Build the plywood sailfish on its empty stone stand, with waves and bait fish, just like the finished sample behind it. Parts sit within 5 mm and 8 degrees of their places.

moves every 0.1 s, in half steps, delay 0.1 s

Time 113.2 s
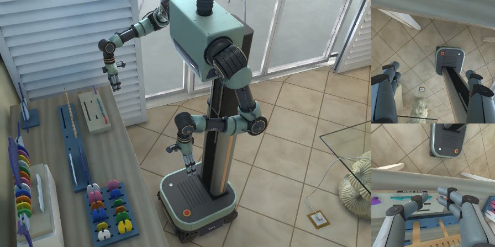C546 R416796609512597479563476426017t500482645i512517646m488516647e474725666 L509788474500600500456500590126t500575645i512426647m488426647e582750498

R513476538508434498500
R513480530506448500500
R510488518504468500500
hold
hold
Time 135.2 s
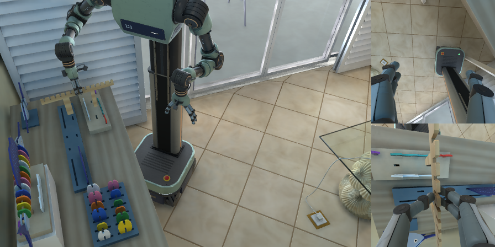C546 R372787589514598484554479418001t500496643i512513647m488513647e364728677 L506788544500600500409500541126t500575645i512426647m488426647e547750609

R514488522502430498500
R514488524502430500500
R516488522502428500500
R516490522502430500500
R518488522500430500500
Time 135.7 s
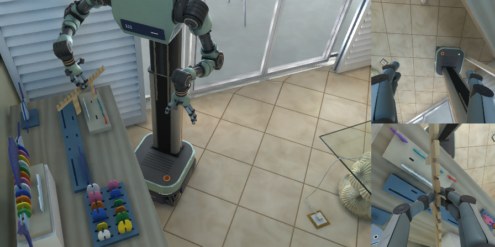C546 R376785595521598497591480464001t500496643i512513647m488513647e363728676 L506788544500600500409500541126t500575645i512426647m488426647e547750609

R516488524500428500500
R516488524502428500500
R516488522502430500500
R516490518502438500500
R514490516502448500500
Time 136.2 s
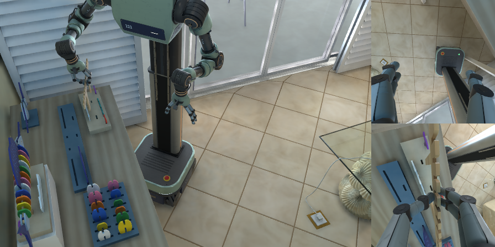C546 R379782600519598510595479524001t500496643i512513647m488513647e369735673 L506788544500600500409500541126t500575645i512426647m488426647e547750609

R508494510500472500500
R502496506500488500500
hold
hold
R502540498502502502500
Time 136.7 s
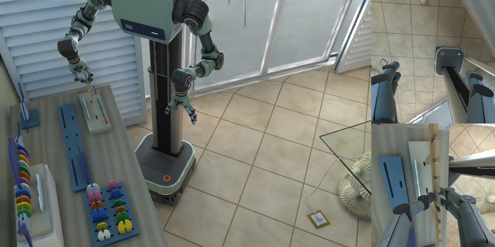C546 R380782602517598513591479536001t500496643i512513647m488513647e371736673 L506788544500600500409500541126t500575645i512426647m488426647e547750609

R504580496504502504500
R506594498
R504576502502500504500
R502546502
R502518502
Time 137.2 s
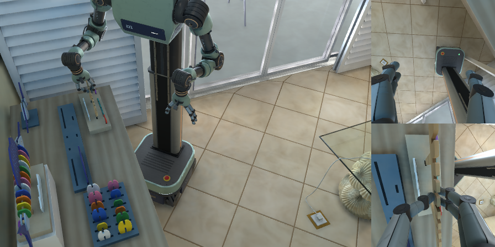C546 R380800602515598515592480535001t500496643i512513647m488513647e390747670 L506788544500600500409500541126t500575645i512426647m488426647e547750609

hold
hold
R500498500
R500500500500498502500
hold
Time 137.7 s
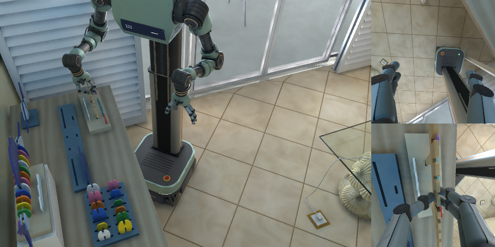C546 R380801601514598515592481535001t500496643i512513647m488513647e390747670 L506788544500600500409500541126t500575645i512426647m488426647e547750609

hold
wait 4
R502500500
R502502500
R502502500
R502502500
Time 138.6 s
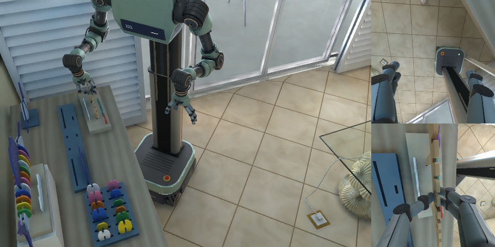C546 R380801601514598515592481536001t500496643i512513647m488513647e391748669 L506788544500600500409500541126t500575645i512426647m488426647e547750609

hold
hold
hold
R502500498
R502502496
R500504500498500498500
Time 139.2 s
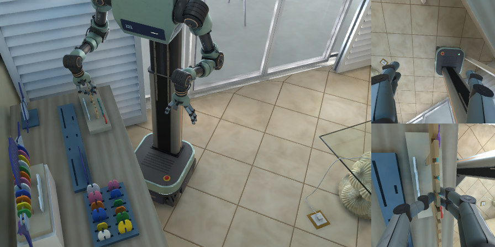C546 R381802601514598515592481536001t500496643i512513647m488513647e393748668 L506788544500600500409500541126t500575645i512426647m488426647e547750609

R500504504496500498500
R498506508496500498500
R498504508494500498500
R498504508
R498502508496500498500
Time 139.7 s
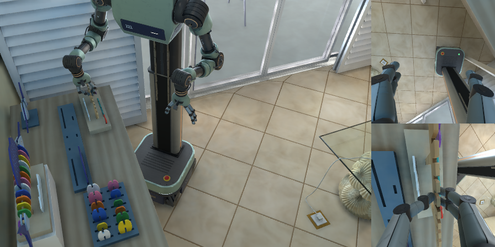C546 R380803602516598512591481536001t500496643i512513647m488513647e389745672 L506788544500600500409500541126t500575645i512426647m488426647e547750609

R500502504
hold
hold
hold
hold
R502514502
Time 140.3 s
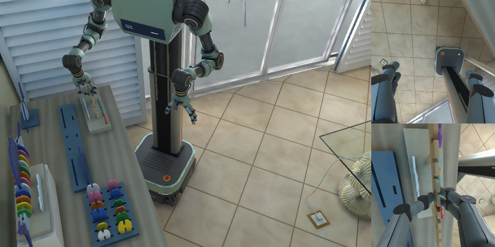C546 R380804602516598511591481536001t500496643i512513647m488513647e388745673 L506788544500600500409500541126t500575645i512426647m488426647e547750609

R502528502498500500500
R502524502
R500508502
hold
hold
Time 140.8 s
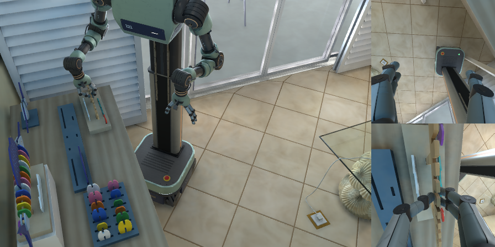C546 R380808602517598510591481537001t500496643i512513647m488513647e390745673 L506788544500600500409500541126t500575645i512426647m488426647e547750609

Rt500491502i500502500m500502500
Rt500484504i500504500m500504500
Rt500479504i500505500m500505500
Rt500489502i500503500m500503500
Rt500502500i500501500m500501500
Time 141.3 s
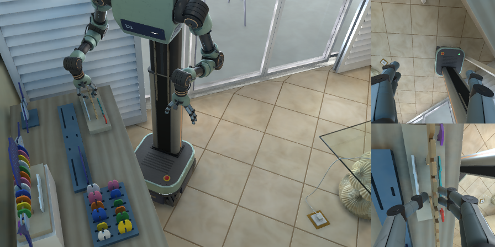C546 R380808603517598510591481537023t500477647i512517647m488517647e390745673 L506788544500600500409500541126t500575645i512426647m488426647e547750609

Rt500509499i500499500m500499500
Rt500509499
Rt500505499
hold
hold
R502452502
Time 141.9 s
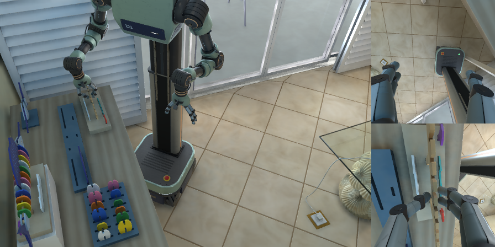C546 R380808603517598510591481537012t500487646i512516647m488516647e390745673 L506788544500600500409500541126t500575645i512426647m488426647e547750609

R502406498500504502500
R492390484500514502500
R481410464500530500500
R463450437498550498500
R449492417498564498500
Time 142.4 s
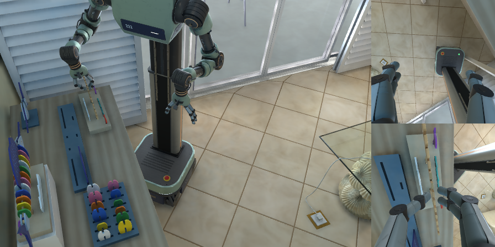C546 R377788598517598507596482524012t500487646i512516647m488516647e374739670 L506788544500600500409500541126t500575645i512426647m488426647e547750609

R444518407498572498500
R446524407498572500500
R448524409498572502500
R448524409498572502500
R448524409498574500500
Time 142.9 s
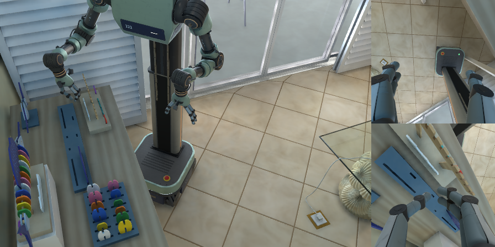C546 R363793574518598495591481462012t500487646i512516647m488516647e375747650 L506788544500600500409500541126t500575645i512426647m488426647e547750609

R448524411498572500500
R446524409498572502500
R448524409498570502500
R448524409498572502500
R450524411498572502500
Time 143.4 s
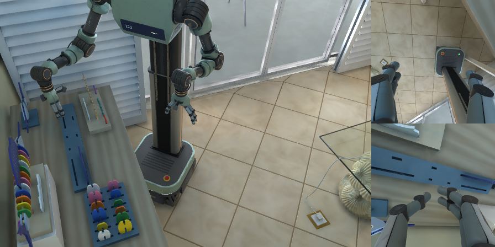C546 R349800550512598484551480416012t500487646i512516647m488516647e377748628 L506788544500600500409500541126t500575645i512426647m488426647e547750609

R453520421498564502500
R461516435498554502500
R479508464498530502500
R494502488498512502500
R500498502
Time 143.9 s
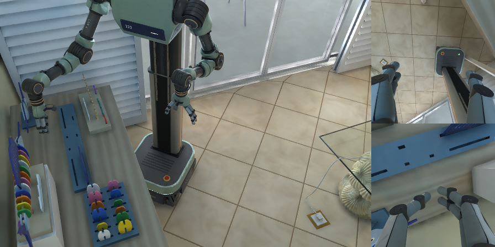C546 R339804533503598480510480403012t500487646i512516647m488516647e377745614 L506788544500600500409500541126t500575645i512426647m488426647e547750609

hold
B501501500
B504505502
B509512506
B516521511
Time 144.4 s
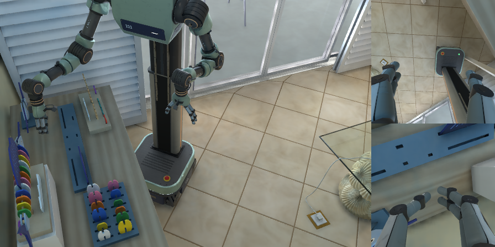C546 R340804532503598479510479403012t500487646i512516647m488516647e379745611 L507788543500600500409500541126t500575645i512426647m488426647e548750607

B523530516
B529538519
B534545523
B537550525
B540554528
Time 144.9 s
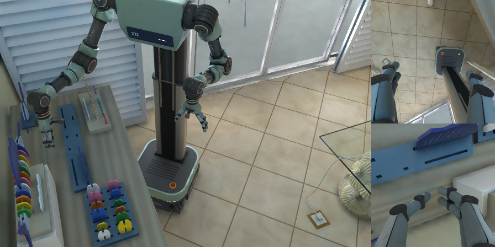C546 R358804504504598480516479404012t500487646i512516647m488516647e393745583 L524788525500600500406500535126t500575645i512426647m488426647e563750591

B541556528
B543558529
B542557529
B539553527
B537551526
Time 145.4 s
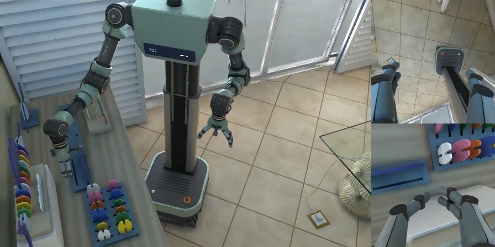C546 R390804462506598480526479406012t500487646i512516647m488516647e416745545 L552788500500600500403500525126t500575645i512426647m488426647e584750570

B534545523
B529539520
B523530516
B517523512
B511514508
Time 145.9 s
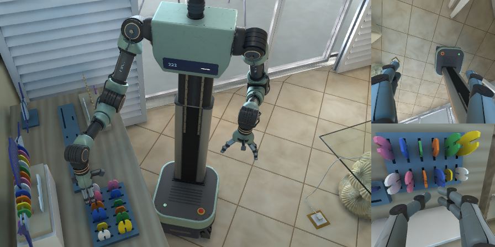C546 R415804434507598481533480408012t500487646i512516647m488516647e434745521 L575789484500600500402500518126t500575645i512426647m488426647e600750557

hold
hold
hold
hold
hold
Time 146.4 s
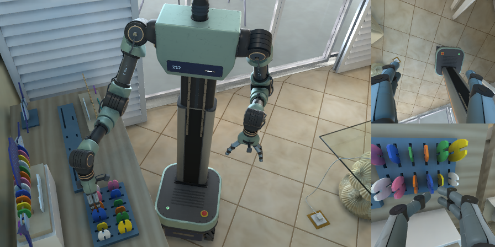C546 R417804432508598481534479408012t500487646i512516647m488516647e435745520 L577788483500600500401500517126t500575645i512426647m488426647e601750556

hold
hold
hold
hold
hold
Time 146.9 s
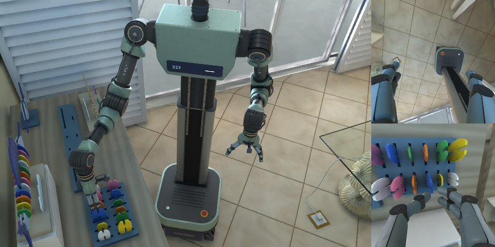C546 R418804431508598481534479408012t500487646i512516647m488516647e435745519 L577788483500600500401500517126t500575645i512426647m488426647e601750556

R504530502
R508560500498498502500
R508562502
R502536504
R500514506
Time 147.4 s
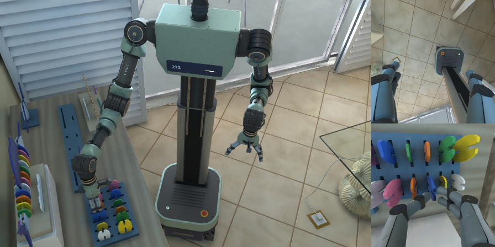C546 R419814431507598480535479409012t500487646i512516647m488516647e437746519 L577788483500600500401500517126t500575645i512426647m488426647e601750556

hold
hold
hold
Rt500511496i500495500m500495500
hold
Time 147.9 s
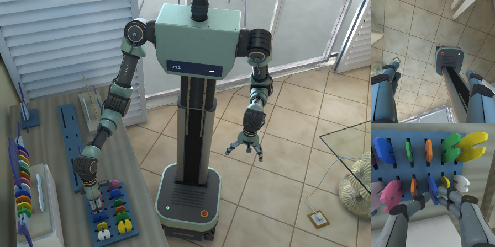C546 R419815432507598480535479409012t500487646i512516647m488516647e437746519 L577788483500600500401500517126t500575645i512426647m488426647e601750556

hold
Rt500507497i500496499m500497499
Rt500509496i500494498m500494499
Rt500511494i500492497m500492498
Rt500512494i500490496m500490497
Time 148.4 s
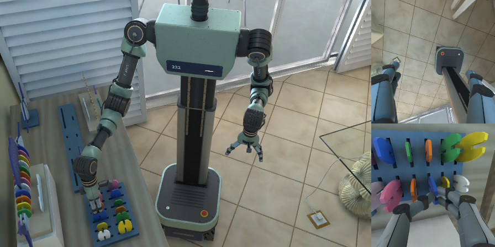C546 R419815432507598480535479409001t500496643i512514647m488514647e437746519 L577788483500600500401500517126t500575645i512426647m488426647e601750556

Rt500512494i500487495m500488496
Ri500486494m500487495
hold
hold
R500466502
R496432502500498500500
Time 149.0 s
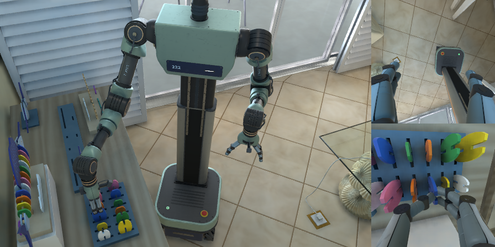C546 R419815432507598480535479409000t500496643i512513647m488513647e437746519 L577788483500600500401500517126t500575645i512426647m488426647e601750556

R474410502500488500500
R450408505500476498500
R428412509502466498500
R420420519502462498500
R421424533502460498500
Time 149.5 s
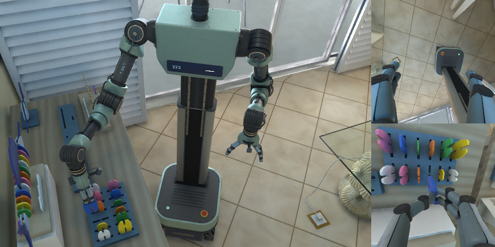C546 R408794433511598482550479416000t500496643i512513647m488513647e424740519 L577788483500600500401500517126t500575645i512426647m488426647e601750556

R427424549502458498500
R439426563502458498500
R451428573502462498500
R461434573502466498500
R473448562502472498500
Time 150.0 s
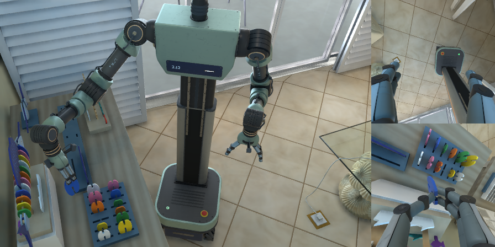C546 R392775447518598489576479438000t500496643i512513647m488513647e407730529 L577788483500600500401500517126t500575645i512426647m488426647e601750556

R485470538502482500500
R496488514
R502496500500500500500
hold
R504498502
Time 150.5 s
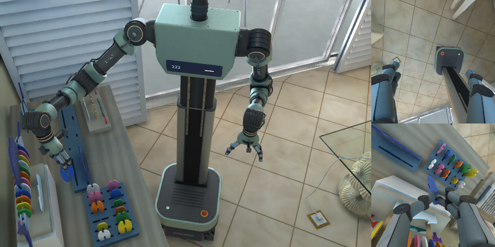C546 R389770453519598492582479447000t500496643i512513647m488513647e403728532 L577788483500600500401500517126t500575645i512426647m488426647e600750556

B497502493
B492506481
B485511466
B480516453
B474520441
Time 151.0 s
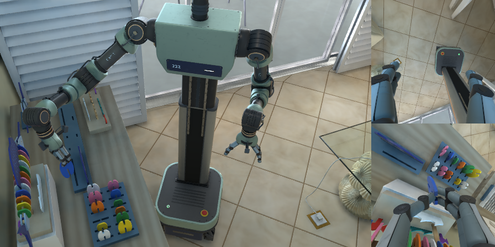C546 R385770465519598491578479441000t500496643i512513647m488513647e406728547 L575788482500600500403500523126t500575645i512426647m488426647e605750554

B471524432
B469525427
B467527421
B467527420
B468527422
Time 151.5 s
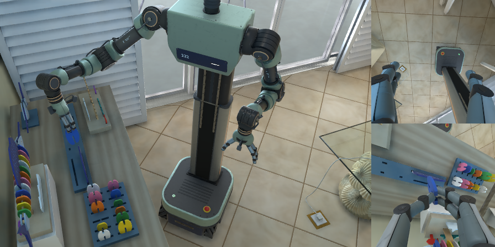C546 R383770516516598486561479423000t500496643i512513647m488513647e424728591 L570788485500600500412500547126t500575645i512426647m488426647e617750545

B470525428
B473522435
B477518445
B482515456
B487510469
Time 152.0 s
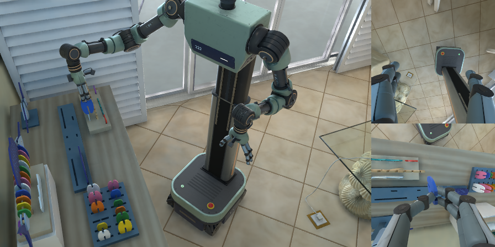C546 R392770561512598482541479411000t500496643i512513647m488513647e447728622 L567788487500600500425500566126t500575645i512426647m488426647e625750536

B493505484
hold
hold
hold
hold
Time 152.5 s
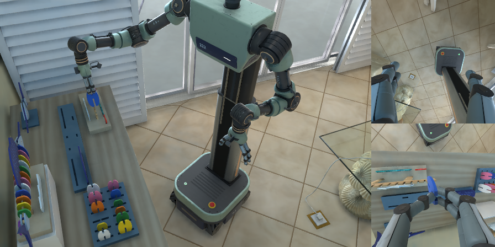C546 R394770569511598482538479410000t500496643i512513647m488513647e450728626 L566788487500600500428500569126t500575645i512426647m488426647e626750535

hold
hold
hold
hold
hold
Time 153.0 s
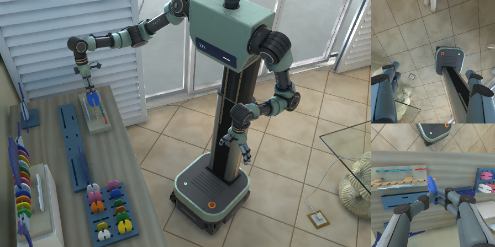C546 R394770569511598482538479410000t500496643i512513647m488513647e450728626 L566788488500600500428500569126t500575645i512426647m488426647e627750535

R496500508
R494504514498500502500
R496522512
R502538506
R504530500
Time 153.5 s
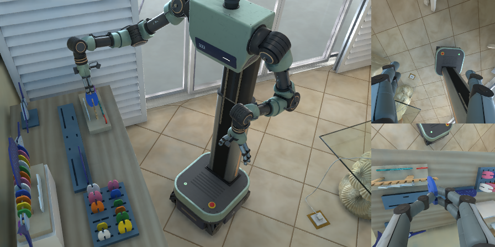C546 R392773571510598481538479410000t500496643i512513647m488513647e451728627 L566788487500600500428500569126t500575645i512426647m488426647e627750535

R504512500
hold
hold
hold
hold
hold
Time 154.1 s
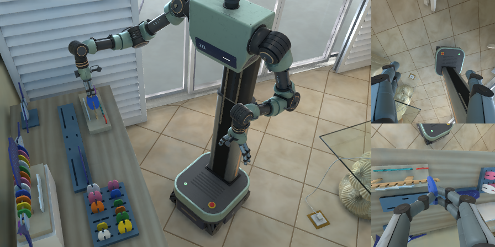C546 R393776571510598481538479410000t500496643i512513647m488513647e451729627 L566788487500600500428500569126t500575645i512426647m488426647e627750535

R502496500
hold
R504496500
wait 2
R502512502
R502528504498498500500
R504544504
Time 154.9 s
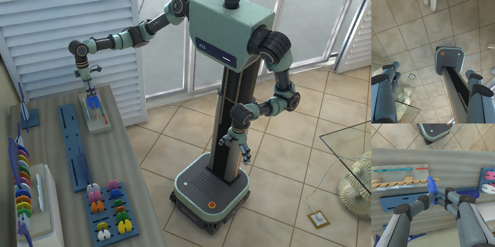C546 R393778571510598481538479410000t500496643i512513647m488513647e452729627 L566788487500600500428500569126t500575645i512426647m488426647e627750535

R504550502500500502500
R506552502
R508550502500500502500
R510544502498500504500
R512536504498500506500
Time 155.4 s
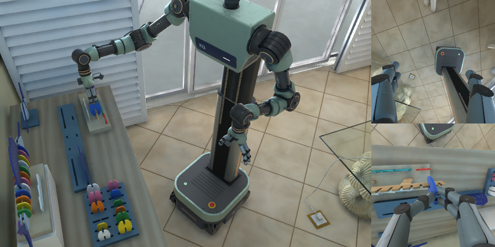C546 R393791571510598481539478410000t500496643i512513647m488513647e455733626 L566788487500600500428500569126t500575645i512426647m488426647e627750535

R510520504
hold
hold
R502498500
hold
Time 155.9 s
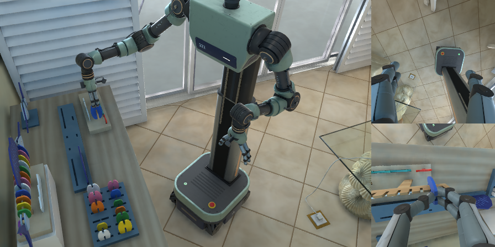C546 R394795572508598480539479410000t500496643i512513647m488513647e457734627 L566788487500600500428500569126t500575645i512426647m488426647e627750535

hold
Rt500488503i500503499m500504498
Rt500481504i500505499m500506498
Rt500478504i500506499m500508498
Rt500490502i500503500m500503500
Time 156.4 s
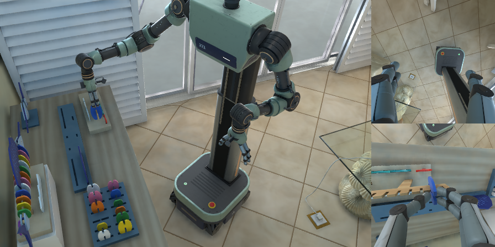C546 R394795572508598480539479410020t500480647i512517646m488517645e457734627 L566788487500600500428500569126t500575645i512426647m488426647e627750535

Rt500504499i500499500m500499501
Rt500510499i500497501m500496502
Rt500509499m500497501
Rt500505499
hold
